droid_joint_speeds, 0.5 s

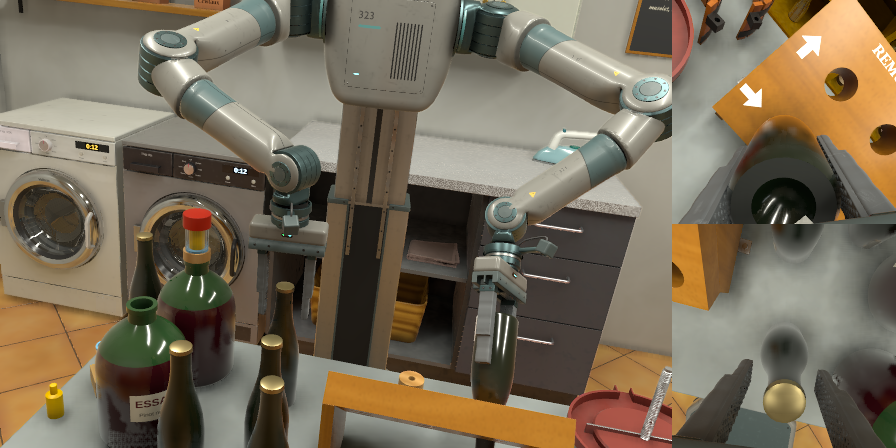R joints 77 26 -104 86 -101 70 63, 635 -132 199, 0 0 -100, 0 -100 0, 65. L joints 78 39 -124 102 13 -50 -19, 689 236 179, 67 -6 -74, 57 -60 56, 69. Torso joints 923. Base. Camera 1573 -9 744, -93 -4 -37, -8 99 9

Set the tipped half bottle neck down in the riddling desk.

[0.00, 0.00, 0.00, -0.01, 0.00, 0.00, -0.01, 0.49, 0.00, -0.02, -0.01, -0.04, 0.04, 0.03, -0.02, 0.54, 0.000, 0.000, 0.000, 0.000]
